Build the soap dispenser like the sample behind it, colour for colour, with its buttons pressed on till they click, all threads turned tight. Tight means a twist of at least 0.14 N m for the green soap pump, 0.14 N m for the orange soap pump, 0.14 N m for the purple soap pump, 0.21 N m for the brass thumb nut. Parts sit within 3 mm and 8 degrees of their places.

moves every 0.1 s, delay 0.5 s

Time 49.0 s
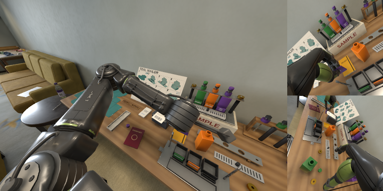C535 R635576248500600500454500589096t515488623i523606624m506606625r490540566l479539560e621566172 L547589313507599511443513419000t515462624i523448625m506448625r490458556l478458551e471539338 E534535

L514541481500500500500e524548487
L506535491e510548494
L501525496e503537496
L499512499
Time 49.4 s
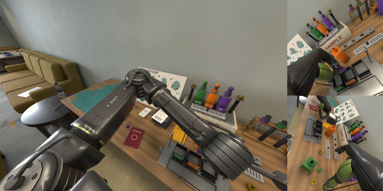C535 R635576248500600500454500589096t515488623i523606624m506606625r490540566l479539560e621567172 L561597296506599509443511418000t515462624i523448625m506448625r490458556l478458551e498543328 E534535

hold
hold
hold
L498499500
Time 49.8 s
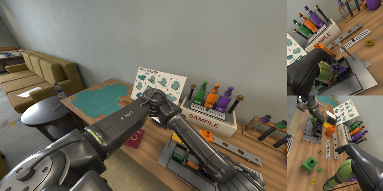C535 R634576248500600500454500589096t515488623i523606624m506606625r490540566l479539560e620567172 L569615284505600509444510418000t515462624i523448625m506448625r490458556l478458551e509560322 E534535

hold
L499501501499500500500
L500503502498501501500e498509500
L500504502e498510500
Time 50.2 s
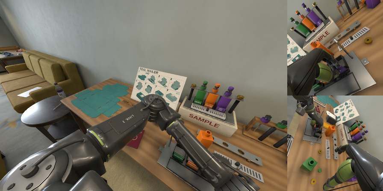C535 R634576248500600500454500589096t515488623i523606624m506606625r490540566l479539560e621567172 L570619284505599509444510418000t515462624i523448625m506448625r490458556l478458551e509565321 E534535

hold
hold
hold
hold
hold
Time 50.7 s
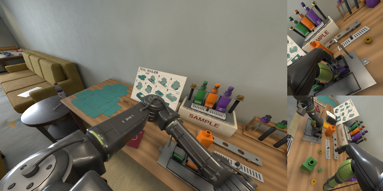C535 R634576248500600500454500589096t515488623i523606624m506606625r490540566l479539560e621567172 L570619284505600507443509418000t515462624i523448625m506448625r490458556l478458551e508566322 E534535

L497499500500500501500
hold
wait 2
L499500500500500499500e500505499
L500502500e500510498
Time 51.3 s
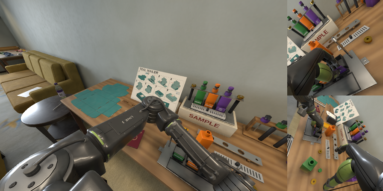C535 R634576248500600500454500589096t515488623i523606624m506606625r490540566l479539560e621567172 L570620285504600507443508418000t515462624i523448625m506448625r490458556l478458551e508568322 E534535

L500505500e499514498
L499506500e499512498
L499504500e500507498
hold
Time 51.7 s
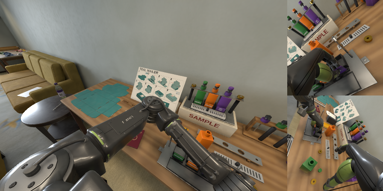C535 R634576248500600500454500589096t515488623i523606624m506606625r490540566l479539560e621567172 L569620285503600507443508418000t515462624i523448625m506448625r490458556l478458551e508568322 E534535

Lt500486495m500507497r500499500
hold
Lt500489496i499505498m500505498
Lt500496499i500502500m499502499
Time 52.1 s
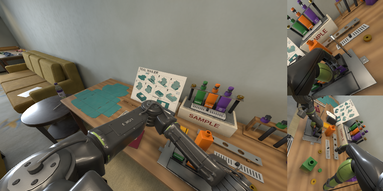C535 R634576248500600500454500589096t515488623i523606624m506606625r490540566l479539560e621567172 L570623285504600507443508418000t515462624i523448625m506448625r490458556l478458551e507573322 E534535

Lt500501500i500499500m499499500r500501500
Lt500503500i500497500m500497500
Lt500505500i500495500m500495500
Lt501506500i500493500m500493500r500501502l500501504
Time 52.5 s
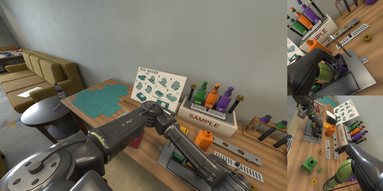C535 R634577248500600500454500589096t515488623i523606624m506606625r490540566l479539560e621567172 L570623285504600507443508418000t514462624i523448625m506448625r490457556l478458551e507573322 E534535

Lt501502500r500502506l500501503
Lr500500505l501502506
Lr500501503l500501503
Lr500500502l500500503
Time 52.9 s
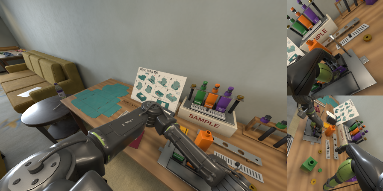C535 R634577248500600500454500589096t515488623i523606624m506606625r490540566l479539560e621567172 L570623285504600507443508418004t514464624i524445625m506445625r490458556l478458551e507573322 E534535

Lr500500502l500500502
Lr500500502l501501502
Lr500500502l500500501
Lr500500502l500500501
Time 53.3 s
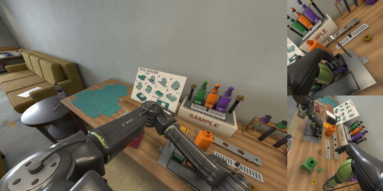C535 R634577248500600500454500589096t515488623i523606624m506606625r490540566l479539560e621567172 L570623285504600507443508418014t515468624i524439625m506439626r490459561l479460556e507573322 E534535

hold
hold
hold
hold
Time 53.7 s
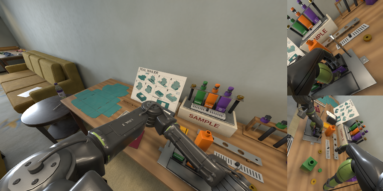C535 R634577248500600500454500589096t515488623i523606624m506606625r490540566l479539560e621567172 L570623285504600507443508418013t515467624i524439625m506439626r490459564l479461559e507573322 E534535

E498501
E481505
E451512
E419520
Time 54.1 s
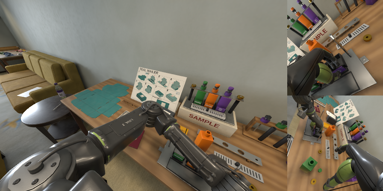C535 R634577248500600500454500589096t515488623i523606624m506606625r490540566l479539560e621567172 L570623285504600507443508418013t515467624i524439625m506439626r490459565l478461559e507573322 E534535

E398525
E396526
E414522
E447513
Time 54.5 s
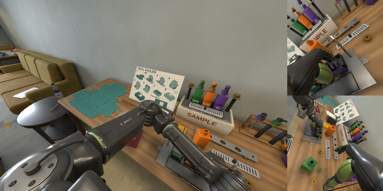C536 R633576254500600500450500587096t515488623i523606624m506606625r490540566l479539560e623566177 L567623288504600507447508416013t515467624i524439625m506439626r490459566l478461559e503573322 E531535

hold
hold
hold
hold
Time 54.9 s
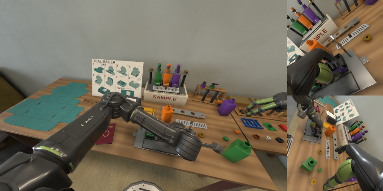C541 R615574300500600500422500563096t515488623i523606624m506606625r490540566l479539560e633564225 L542621309501600508480508402013t515467624i524439625m506439626r490459566l478461559e469571317 E511540

hold
hold
hold
hold
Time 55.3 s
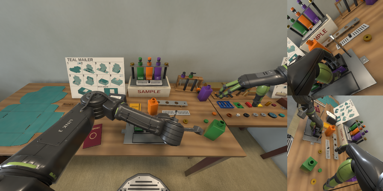C544 R600573320500600500412500548096t515488623i523606624m506606625r490540566l479539560e631563249 L526620315500600508498508400013t515467624i524439625m506439626r490459566l478461559e453570311 E500543

hold
hold
L499490499t500505500i500495500m500495499
L497479499
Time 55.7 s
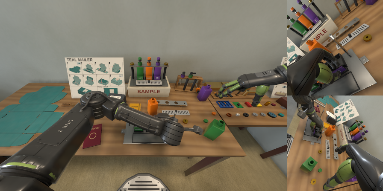C544 R600573321500600500412500548096t515488623i523606624m506606625r490540566l479539560e631563249 L526620315500600508498508400013t515467624i524439625m506439626r490459566l478461559e453570311 E500543

L491466499500503500500m500496500e493477504
L483458499501506500500i500498500e480468506
L469457499501510499500e463470503
L456462500500514499500
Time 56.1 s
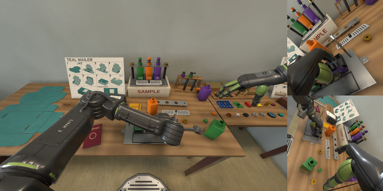C544 R600573321500600500412500548096t515488623i523606624m506606625r490540566l479539560e631563249 L526620315500600508498508400014t515467624i524439625m506439626r490459566l478461559e453570311 E500543

L447470501500517500500
L443478501500519500500
L441483501500519499500
L440487501501519499500e412500452
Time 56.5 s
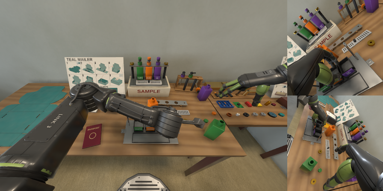C544 R600573321500600500412500548096t515488623i523606624m506606625r490540566l479539560e631563250 L521604315501600509492509401023t515472624i524434625m506434625r490459566l478461559e448561312 E500543

L439491501501520499500e417501438
L438493502501520499500e426503427
L437496502501520499500e440502421
L438498502501520499500
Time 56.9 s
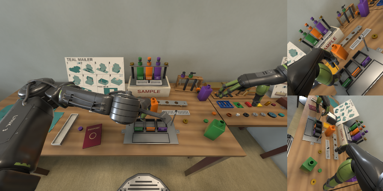C544 R600573321500600500412500548096t515488623i523606624m506606625r490540566l479539560e631563250 L498592316504600509466510406024t515472624i524434625m506434625r490459566l478461559e418554308 E500543

L439498503501520499500
L440500503501520499500
L440503502501520500500
L439505502501521500500
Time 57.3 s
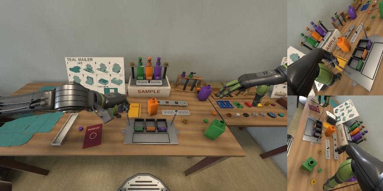C544 R600573321500600500412500548096t515488623i523606624m506606625r490540566l479539560e632563249 L475589316507599509443511418024t515472624i524434625m506434625r490459566l478461559e382555282 E500543

L439508502501521499500
L440511502501521499500
L442516502501520500500
L444521502501520500500
